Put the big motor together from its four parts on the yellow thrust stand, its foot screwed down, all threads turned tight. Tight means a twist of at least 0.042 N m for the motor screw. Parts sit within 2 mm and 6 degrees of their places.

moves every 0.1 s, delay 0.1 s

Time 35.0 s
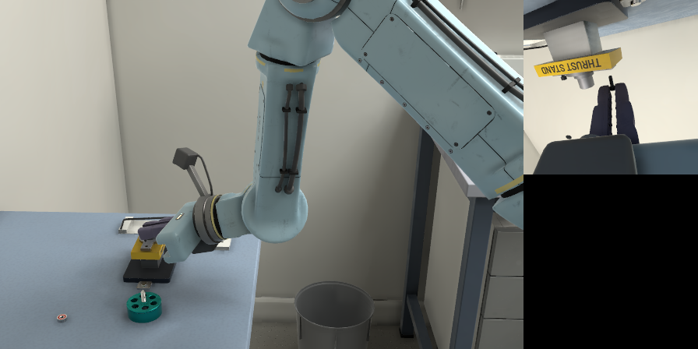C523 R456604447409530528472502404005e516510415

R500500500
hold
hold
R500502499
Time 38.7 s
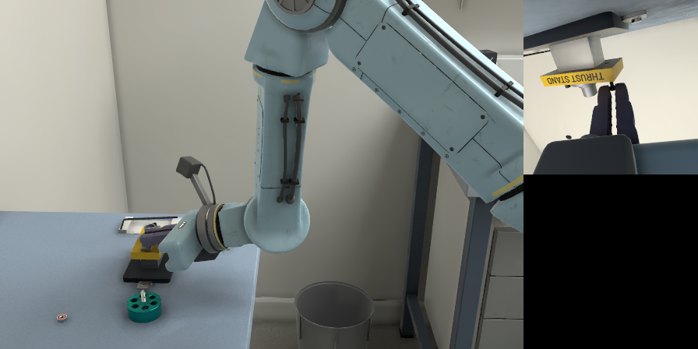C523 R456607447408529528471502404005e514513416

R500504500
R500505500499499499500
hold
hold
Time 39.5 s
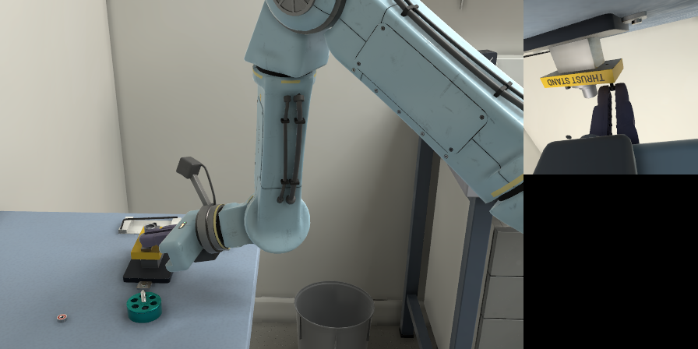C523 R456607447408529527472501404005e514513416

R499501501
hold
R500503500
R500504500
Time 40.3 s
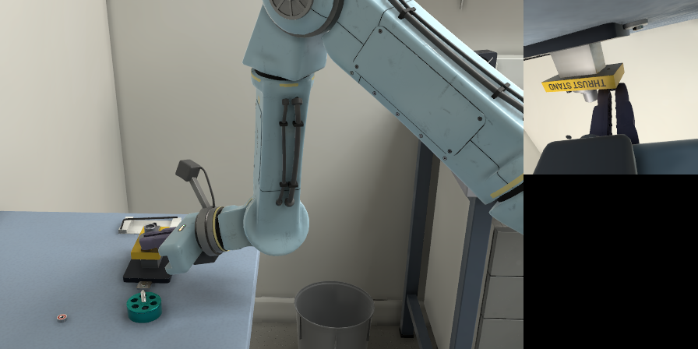C523 R456608447408529527472501404005e514514417

R500500500500500500510
R500500500500500500504
hold
hold
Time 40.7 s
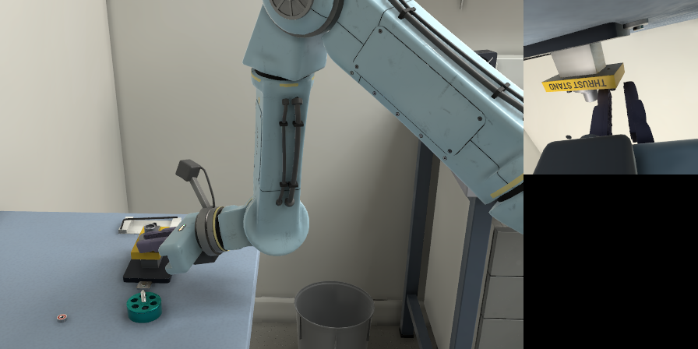C523 R456608447408529527472501404011e514514417

hold
hold
R500493500
R500486501500499499500
R500487500499494495500
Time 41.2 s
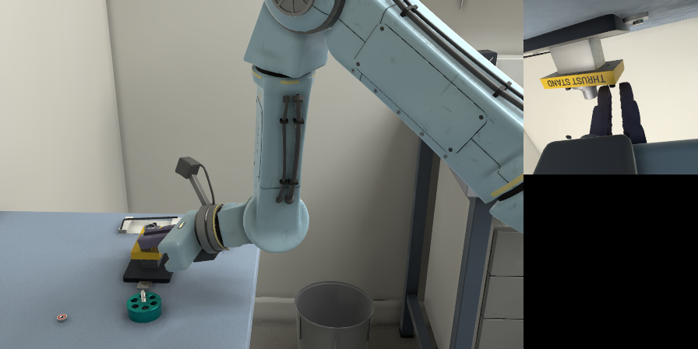C523 R456606447408529527472501404010e514513416

R500494499498489491500
R500497497499484487500
R501499496499481484500e520487506
R501498497499480484500e521489509
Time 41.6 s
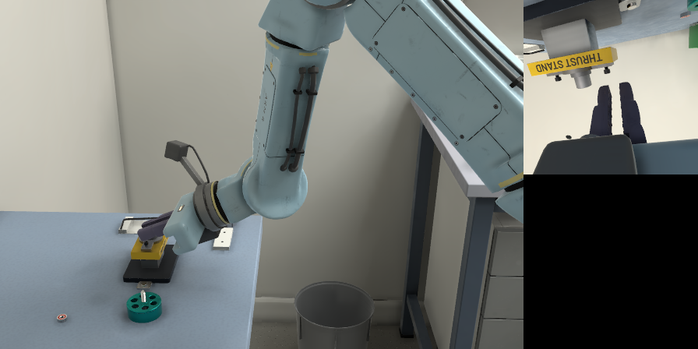C523 R456604446410543509491503400010e520507416

R502498498501480484500
R502499497503480485500
R501500497503480486500
R502501498503480486500e491502493
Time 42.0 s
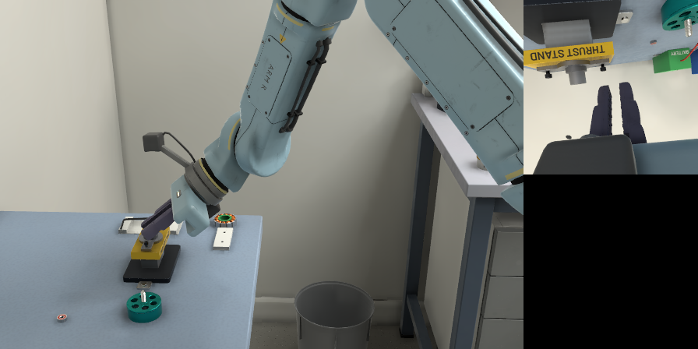C523 R456603445424563485522503402010e527503418

R502501498504479486500e480505484
R502501497507475486500e473509479
R504501498509470485500e468514476
R504500498511465484500e470516478
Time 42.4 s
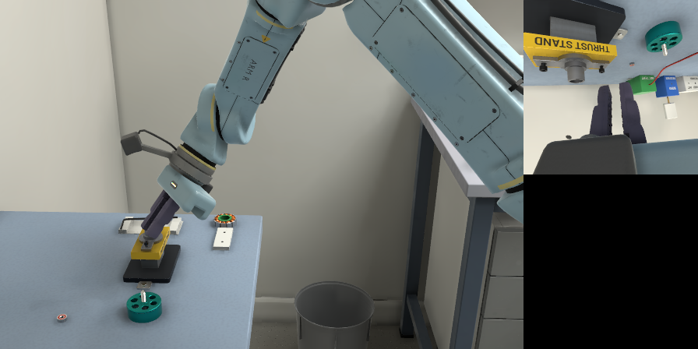C523 R458603444447579468555503416010e520506413

R504500498515459485500e478515486
R505500500517454488500e485512491
R504500501517452492500
R502500501516451495500
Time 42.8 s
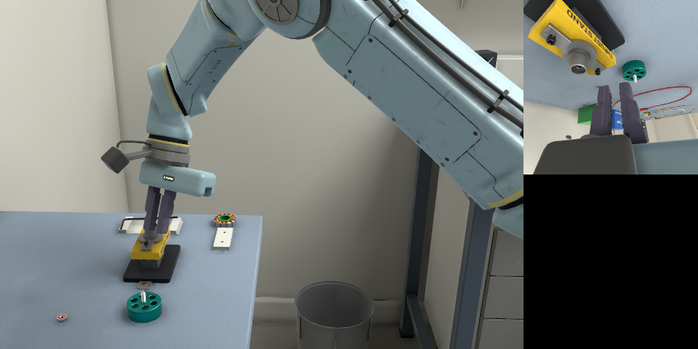C523 R459603444486593467594502465010e510512406

R501499501514450498500e498499496
R501499502513449501500
R500499503511449503500
R499499501508449504500
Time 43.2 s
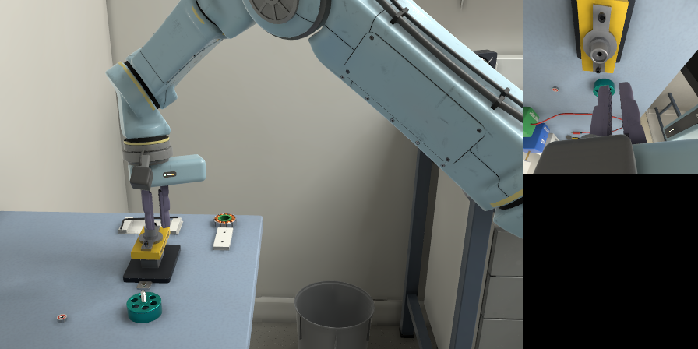C523 R460602446505599485592501539010e509511404

R499499501506450505500
R499499502504450505500
R498499501503449504500
R498499501502449503500
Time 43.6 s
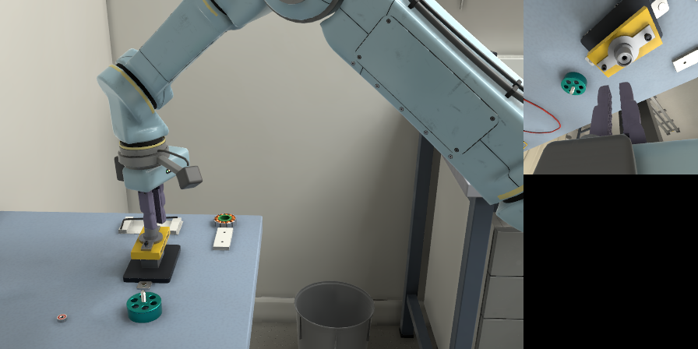C523 R459602446505600497538501592010e512508405

R499499501501449503500
R499500500500449502500
R499500500500449502500
R498500500500448501500
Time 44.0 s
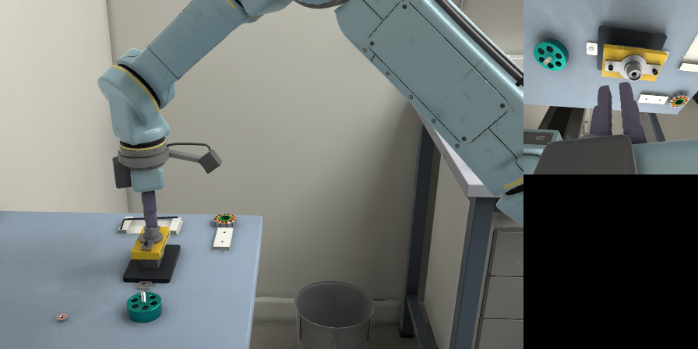C523 R459602446502600500463500593010e517506410

R498501501500448501500
R498502500499449500500
R499502500500449500500
R499503501500449500500
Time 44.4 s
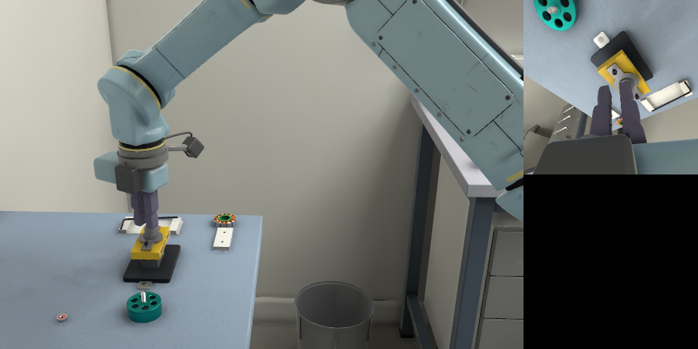C523 R458602446500600500408500540010e521507417

R499504500500451500500
R499506500500458500500
R500506500500470500500
R500504501500482500500
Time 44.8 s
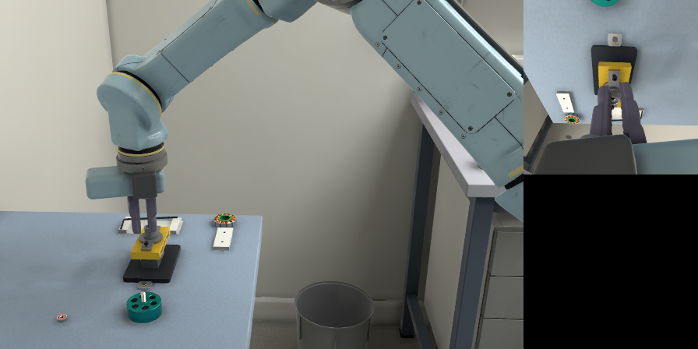C523 R457604446500600500404500473010e523510423

R500502500
R500501499500498500500
R500500500
hold
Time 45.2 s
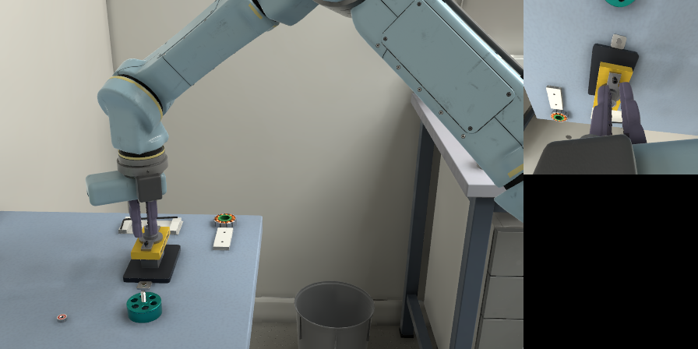C523 R457605446500600500407500463010e523511424

hold
R500503500
R500507500
R499510500
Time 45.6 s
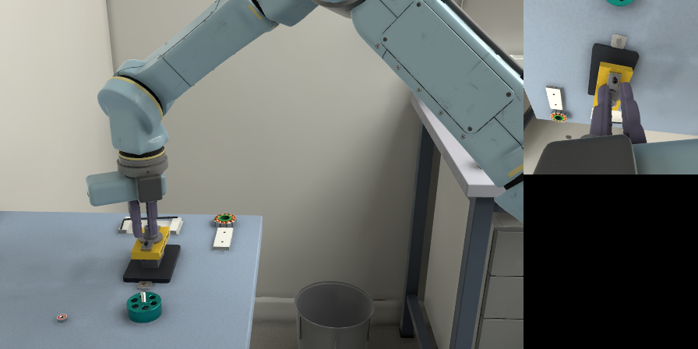C523 R457606446500600500407500463010e523511424

R499510500
R500508500
R500506499
hold
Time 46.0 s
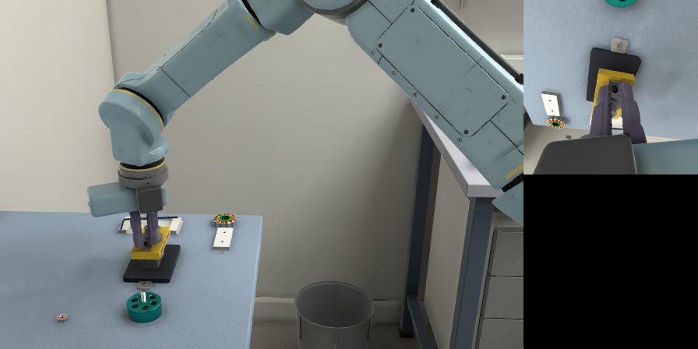C523 R457610446500600500407500463010e522513425

hold
hold
R499500500500500500490
R499500500500504500500
R499500500499524500500
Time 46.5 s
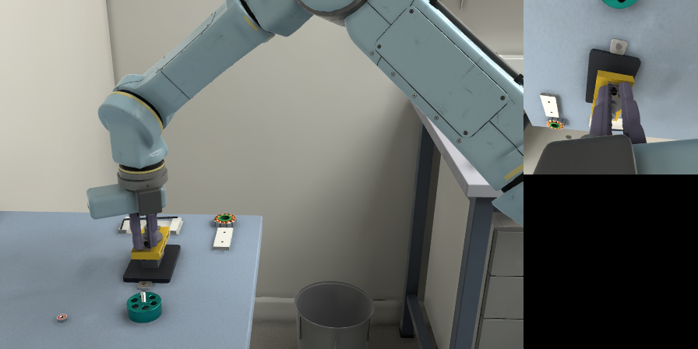C523 R457610446500600500407500464007e522513425

R500500499499545500500
R500500499500555500500
R500500499500557500500
R500500499500558500500
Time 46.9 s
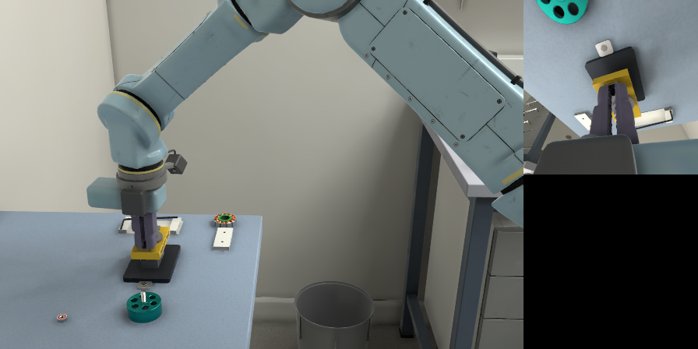C523 R457610446500600499404500529005e519512421

R499500499500558499500
R499500499500559499500
R499500499500559500500
R499500499500559500500
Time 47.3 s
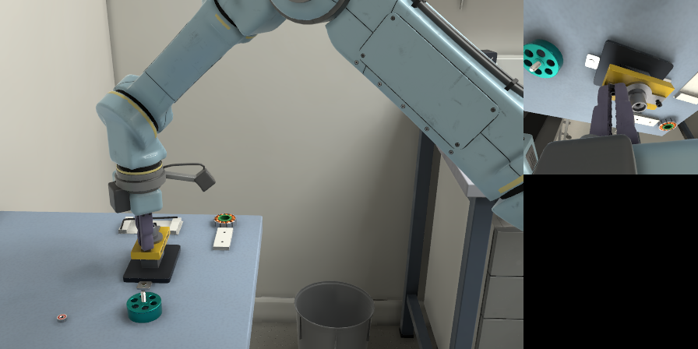C523 R456610445500600500462500592005e514511414

R499500499500560499500
R499500499499559499500
R499500500499559500500
R499500500499559500500
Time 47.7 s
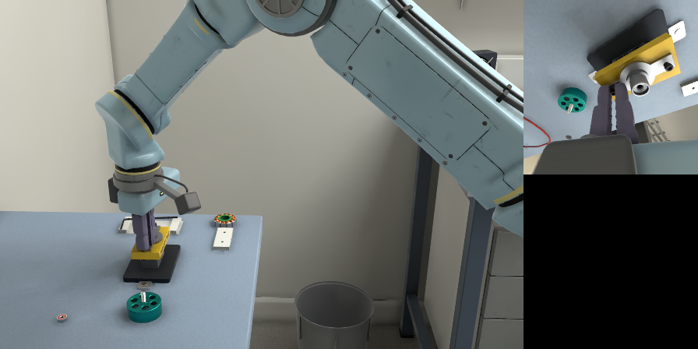C523 R456610446500600500548500587005e509511406

R499500500499560499500
R499500500499560499500
R499500500500560500500
R499500500500559500500
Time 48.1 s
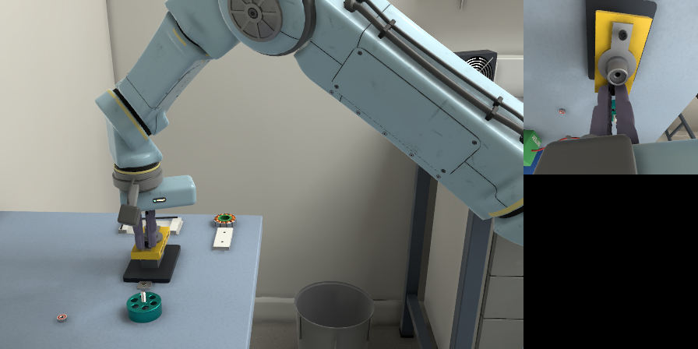C523 R456610446500600500599500516005e504514398

R500500500499559500500
R500500500499559500500
R500500500499559500500
R500500500500560500500
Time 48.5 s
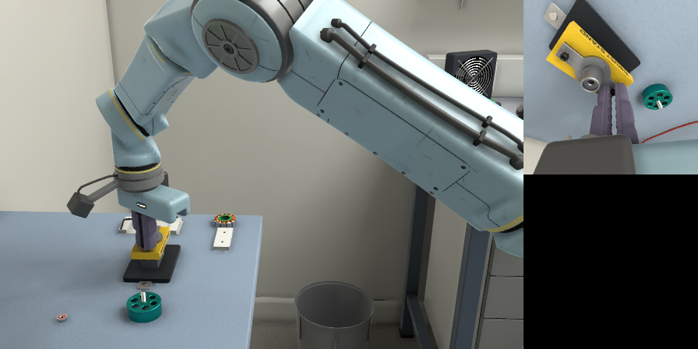C523 R456610447500600500574500433005e499518390

R501500500500559500500
R501500500500559500500
R501501499500560501500e486520481
R501501499500559501500
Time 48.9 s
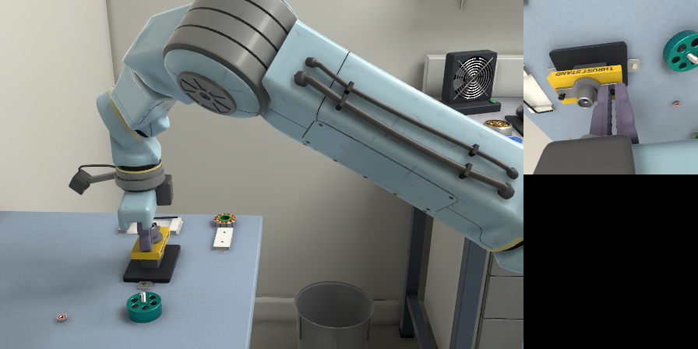C523 R456610447501600500493500400005e493524383

R501501499500558500500
R500501499500539500500
R500500499500515500500
hold
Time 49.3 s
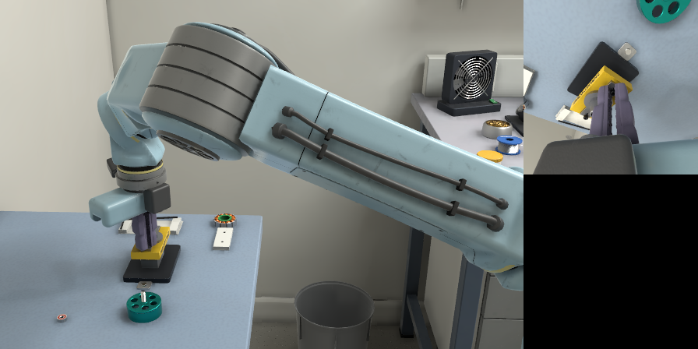C523 R457610447500600500432500427005e488532376

hold
R500497500500500500510
R501494500499496500504
R500494500499474500500
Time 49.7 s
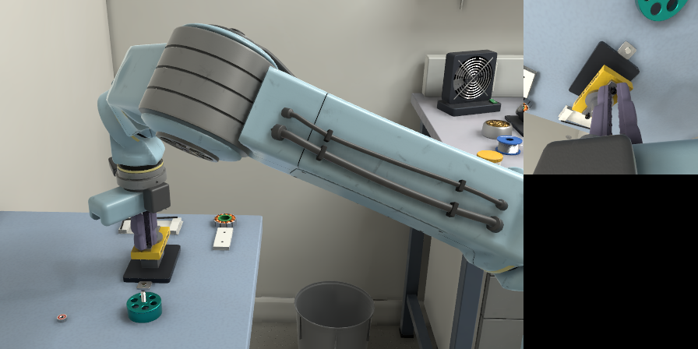C523 R457609447500600500431500428012e488532376

R499498501500451500500
R498499501500441500500
R497499501500440500500
R497499500500440501500
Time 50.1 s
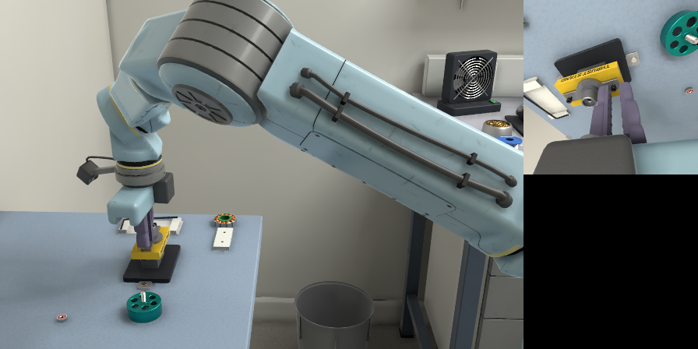C523 R456608447501600500494500400010e492526381

R498500500500440500500
R498500499500441500500
R498500498500441500500
R499499498500441500500
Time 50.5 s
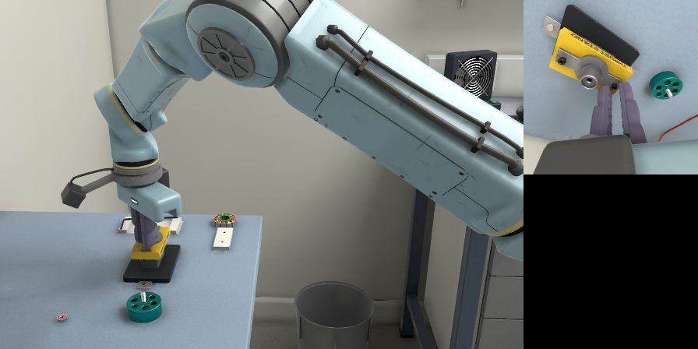C523 R455608447500600500575500434010e498519388

R499499498500441500500
R500500498500441500500
R501500498501441500500
R501500498501441500500
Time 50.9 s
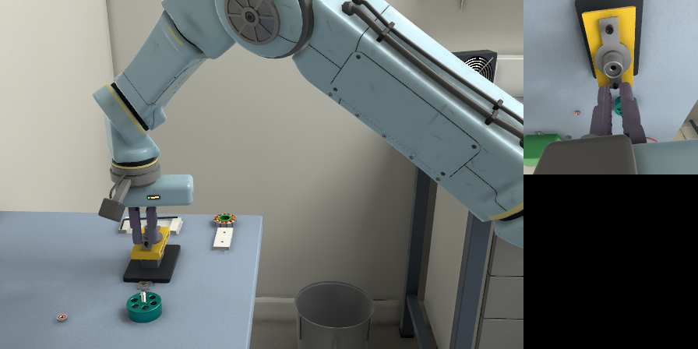C523 R455608446500600500599500517010e503514396

R501499498500440500500
R502500498500441500500
R502500499500441500500
R502500499501440500500
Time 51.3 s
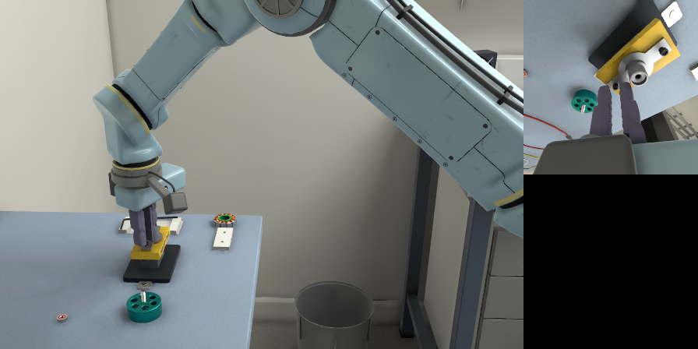C523 R456608445500600500548500588010e509511404

R503500500501441500500
R503500500500441500500
R502500501500441500500
R502500501500441500500
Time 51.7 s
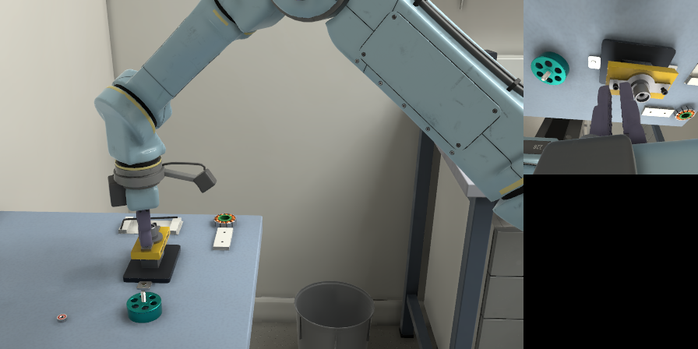C523 R457608445500600500460500592010e514510411

R502500501500441500500
R502500503500441500500
R501500503500442500500
R500503502500444500500
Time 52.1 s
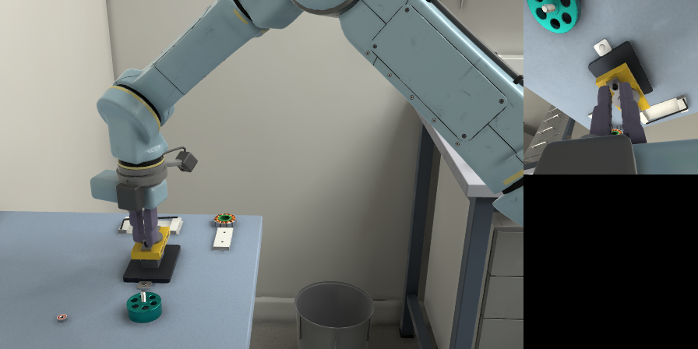C523 R457608446501600500404501527010e519511419

R500507502500446500500
R500506502500463500500
R500502501500485501500
hold
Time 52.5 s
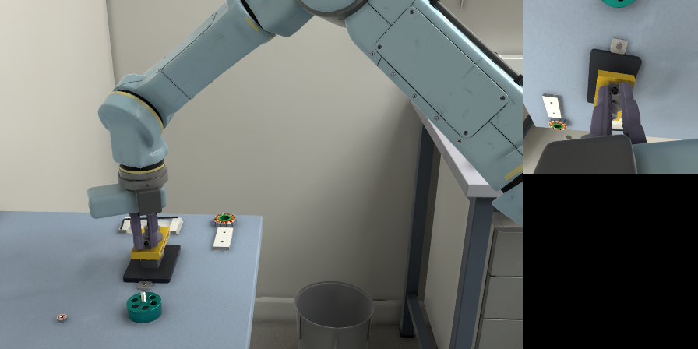C523 R457610446500600500407500464010e522514426

hold
R499500501500500500490
R499500500500504500500
R499500499500524500500
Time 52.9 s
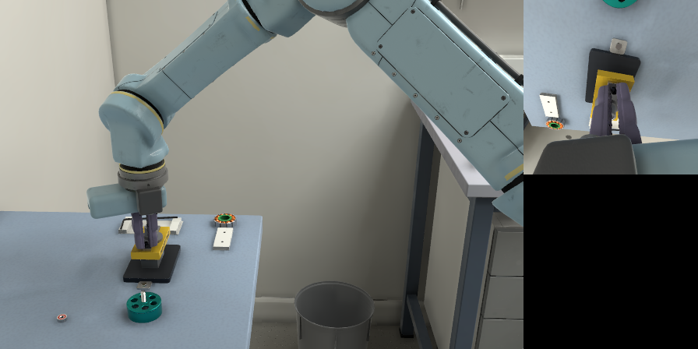C523 R457610446500600500407500463006e522514426

R500500499499546500500
R500500498499555500500
R500500498500557499500
R499500498500557499500
